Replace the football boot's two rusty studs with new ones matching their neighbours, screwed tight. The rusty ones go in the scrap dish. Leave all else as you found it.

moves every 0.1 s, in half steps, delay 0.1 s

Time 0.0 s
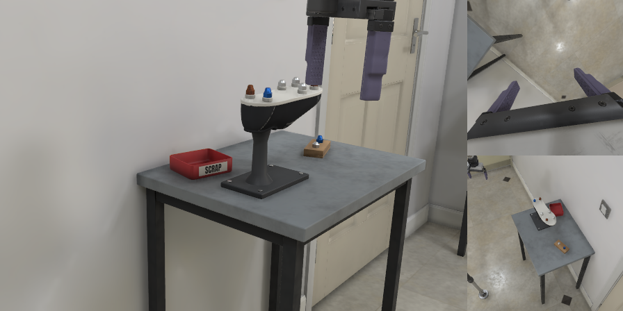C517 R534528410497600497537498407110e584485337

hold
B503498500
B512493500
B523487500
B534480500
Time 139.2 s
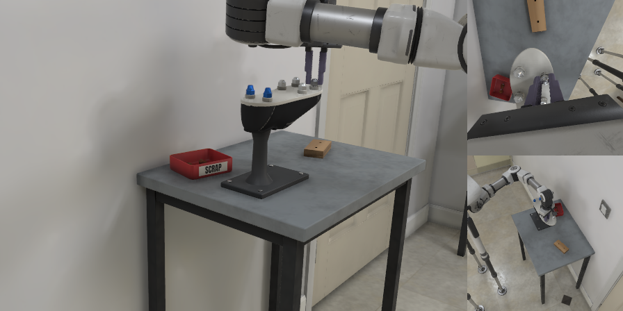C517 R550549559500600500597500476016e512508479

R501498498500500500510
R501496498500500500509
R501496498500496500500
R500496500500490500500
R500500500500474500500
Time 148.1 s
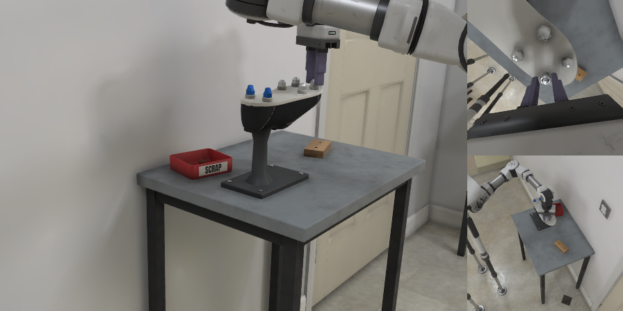C517 R550549559500600500451500587025e513497477

R498500499501394498500
R500500500501396498500
R500500500500396500500
R500500500500394500500
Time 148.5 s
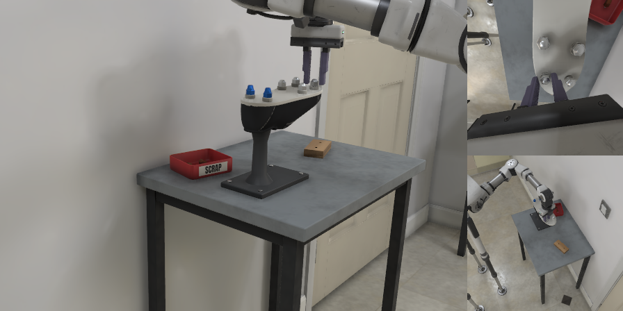C517 R550549559500600500404500527025e514494477

R500500500500394500500
R500500500500394500500
R500500500500402500500
R502500501501440498500
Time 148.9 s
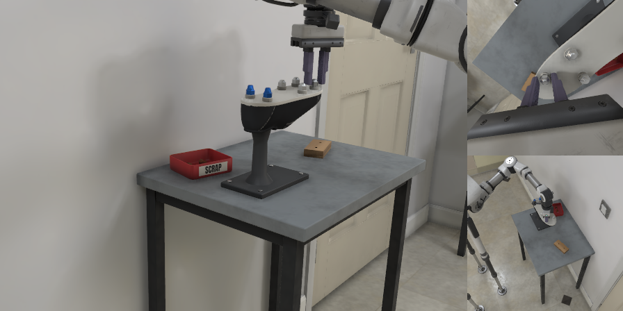C517 R550549559500600500414500450025e515488476

R500500500501478498500
R500500500500496500500
hold
R500500500500502500485
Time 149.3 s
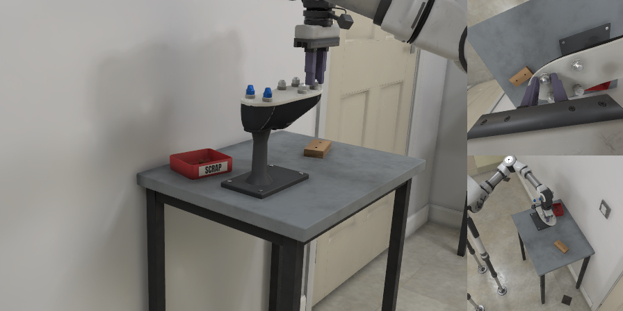C517 R550549559500600500431500428025e516486476

hold
hold
R500500500500504500500
R500500500500508500500
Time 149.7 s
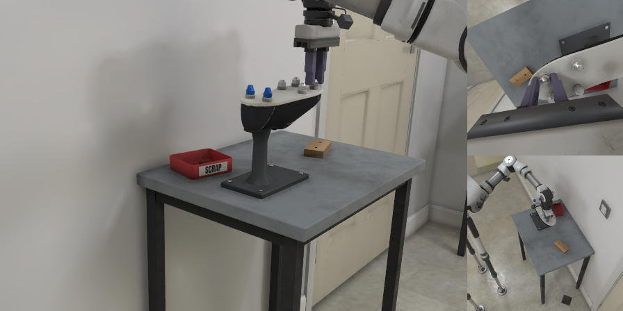C517 R550549559500600500430500429023e516486476

R500500500500526500500
R500500500500548500500
R500500500499574502494
R500500500499594502500
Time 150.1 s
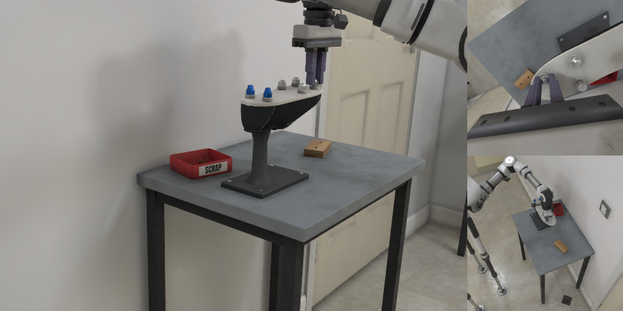C517 R550549559500600500417500444016e515488476

R500498500500602500500
R500498500500604500500
R500498500502606501500
R502498501502606501500
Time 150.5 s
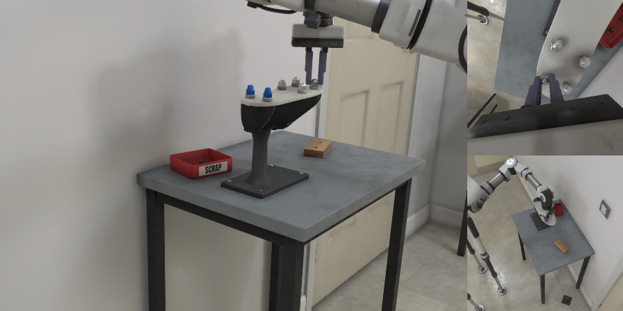C517 R550549559500600500401500514016e514493476

R502498501500606500500
R502498501500606500500
R502498501502606501500
R502498501502606501500
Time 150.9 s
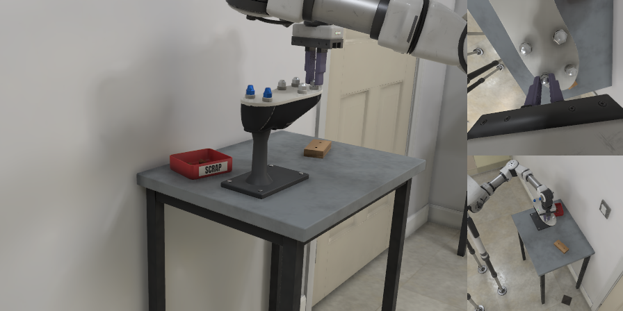C517 R550549559500600500441500581016e513497477

R502498501502606501500
R502498499500604500500
R502498499499604502500
R502498499502606501500
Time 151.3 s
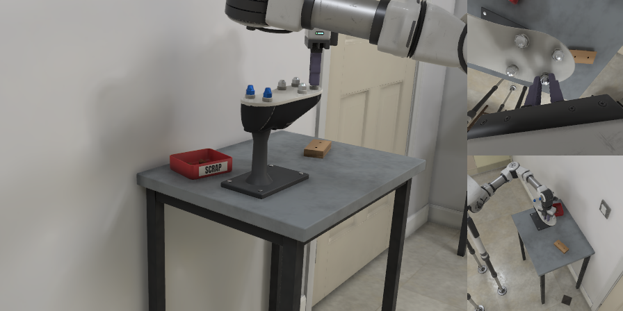C517 R550549559500600500506500600016e512501478

R502498499502606501500
R502498499500606500500
R502498499500606500500
R501498498499606502500
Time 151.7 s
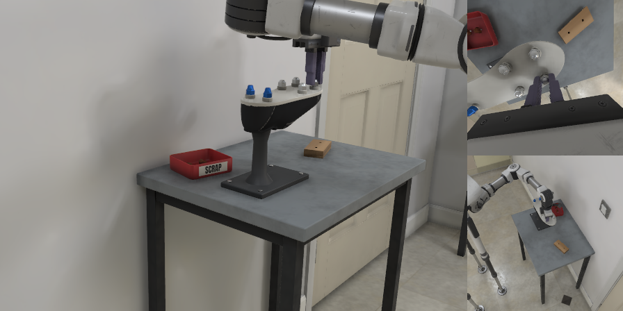C517 R550549559500600500581500558016e512504478

R501498498499606502500
R501496498500598500500e499514502
R501496498500562500500
hold
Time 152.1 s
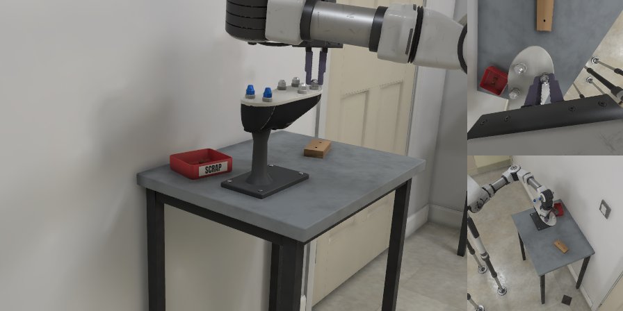C517 R550549559501600500599499485016e512507479

hold
hold
R501496498500500500510
R501496498500498500509
R501496498500496500500
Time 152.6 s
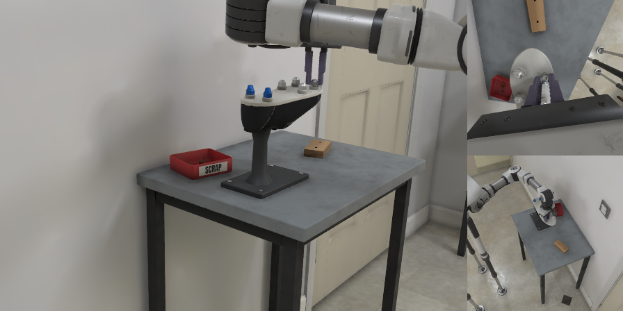C517 R550549559501600500597499475016e512508479

R501498498500490500500
R500502500500474500500
R500502500500452500500
R500500500500426500500
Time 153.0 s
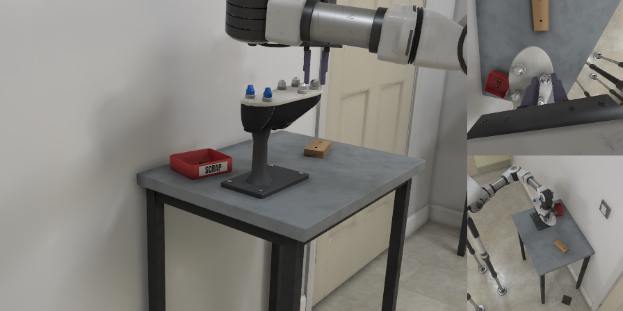C517 R550549559500600500599500489025e512507479

R500500500500406500500e500494500
R500500500498396499500
R500500500499394498500
R500500500501394498500
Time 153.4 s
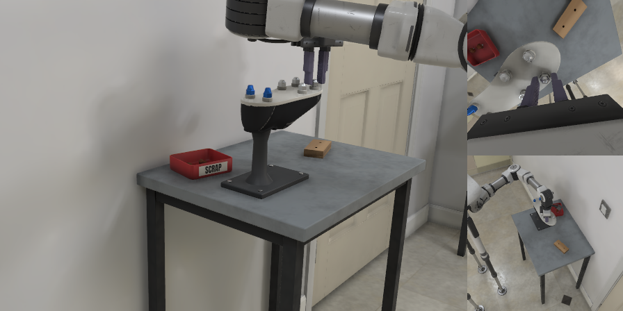C517 R550549559500600500583500556025e512505479

R500500500500396500500
R500500500500396500500
R500500500500394500500
R500500500501394498500
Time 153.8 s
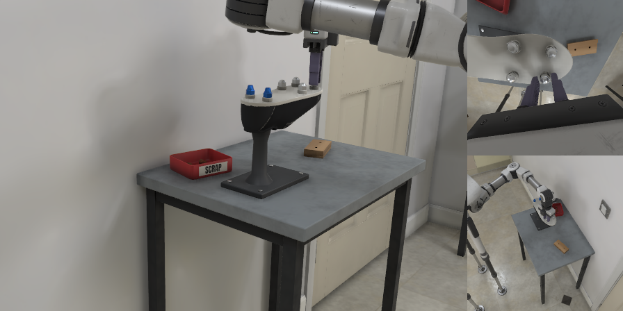C517 R550549559500600500518500598025e512502478

R500500500501394498500
R498500499498394499500e502488499
R500500500500394500500
R500500500501396498500
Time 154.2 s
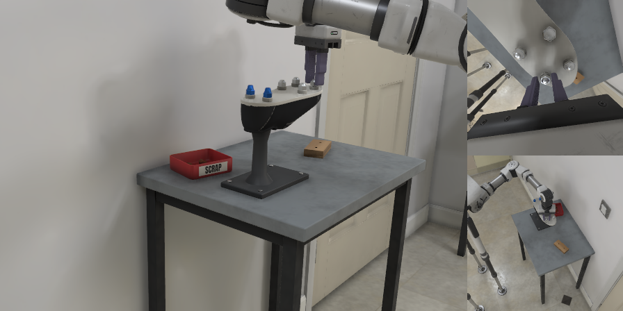C517 R550549559500600500443500582025e513498477

R500500500501396498500
R500500500500394500500
R500500500500394500500
R500500500500394500500
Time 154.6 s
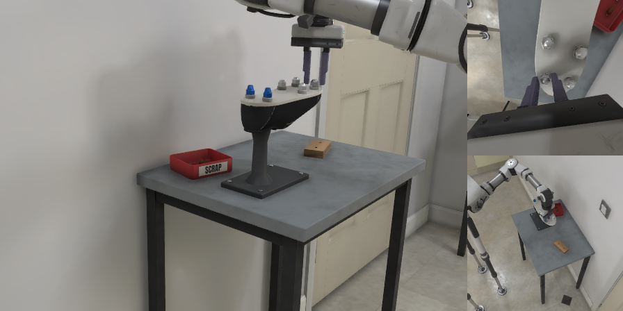C517 R550549559500600500401500517025e514494477

R501500498499394498500
R502498501501396498500e505482497
R500500500500402500500
R500500500500438500500
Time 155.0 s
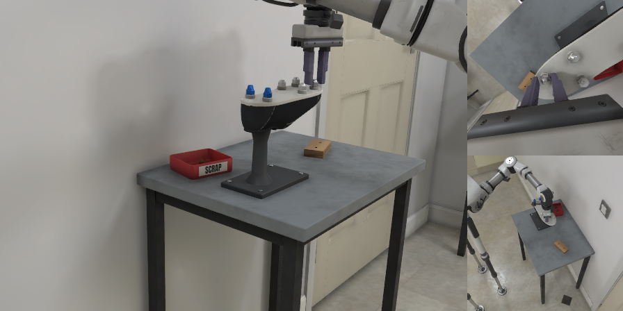C517 R550549559500600500413500450025e515489476

R500500500500478500500
hold
hold
R500500500500502500485
hold
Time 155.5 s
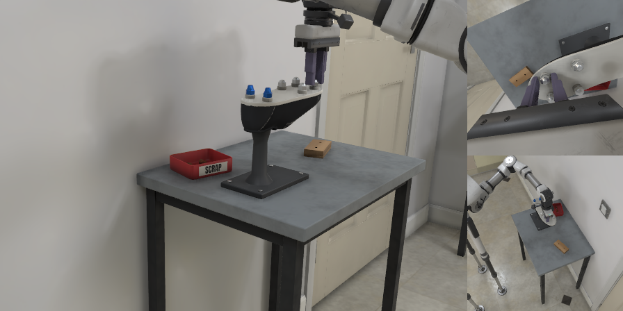C517 R550549559500600500430500428025e515487476

R500500500500504500500
R500500500500508500500
R500500500500526500500
R500500500500548500500
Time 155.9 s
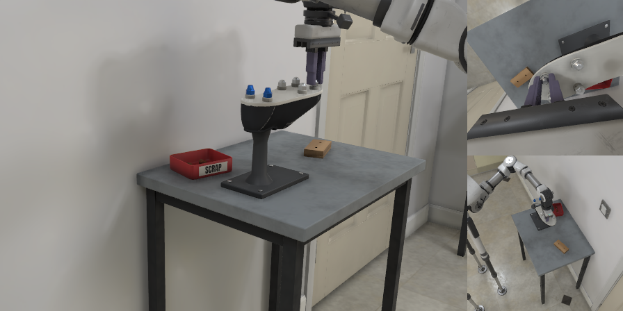C517 R550549559500600500426500432016e515487476

R500500500500574500494
R500500500500594500500
R500500500500602500500
R500500500502604501500
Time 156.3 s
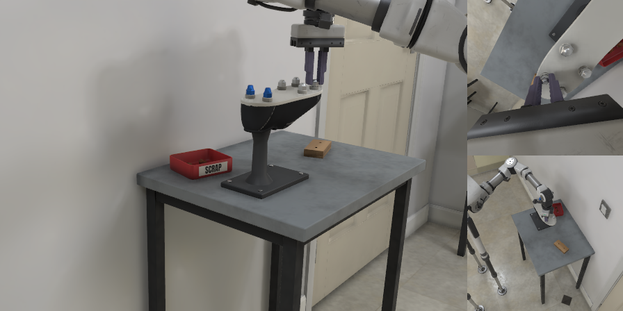C517 R550549559500600500401500485016e514491476

R500498500502606501500
R502498501501606502500
R502498501499606502500
R502498501500606500500
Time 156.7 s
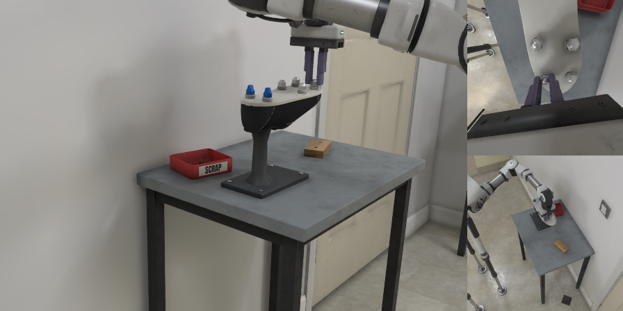C517 R550549559500600500420500560016e513496477

R502498501500606500500
R502498501500606500500
R502498501500606500500
R502498499500606500500
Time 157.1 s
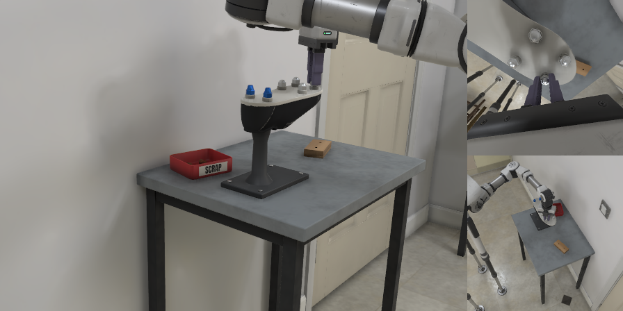C517 R550549559500600500486500599016e513500478

R502498499502604501500
R502498499500604500500
R502498499500606500500
R502498499500606500500
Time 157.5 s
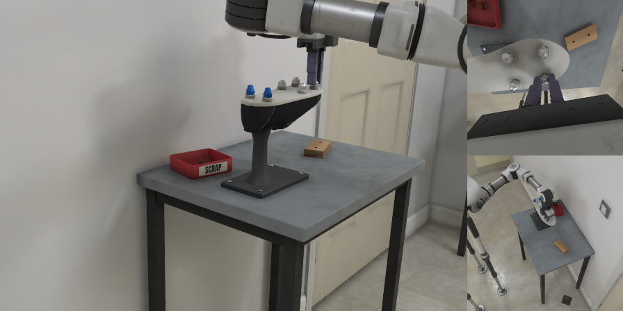C517 R550549559500600500561500580016e512503478

R502498499500606500500
R502498499500606500500
R501498498499606502500
R501498498501598502500
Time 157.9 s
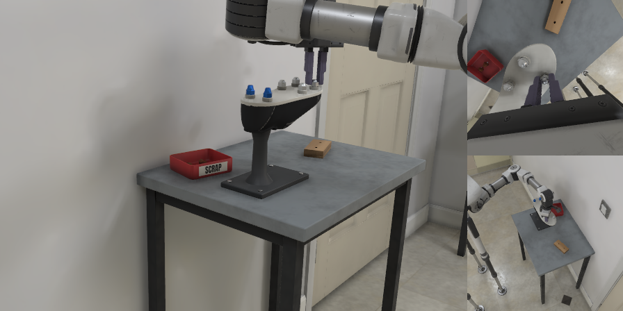C517 R550549559500600500599500512016e512506479

R501498498500562500500
R501498498500522500500
hold
hold
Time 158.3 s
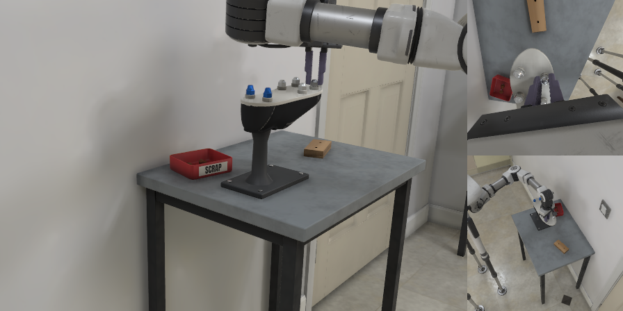C517 R550549559500600500597500475016e512508479

R501498498500498500510
R501498498500498500509
R501498498500496500500
R501498498500490500500
R501498498500474500500
R500500500498452499500
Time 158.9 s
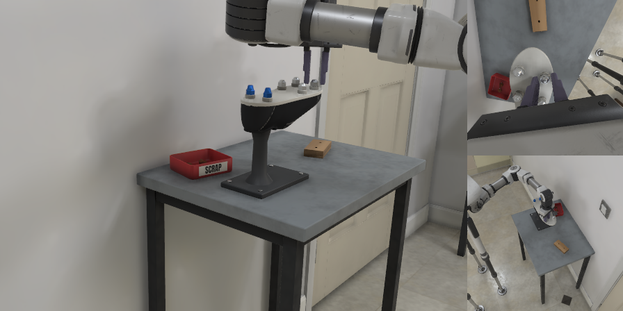C517 R550549559500600500598500481025e512507479

R500500500498426499500e502468494
R500500500500406500500
R498500499500396500500
R500500500501394498500
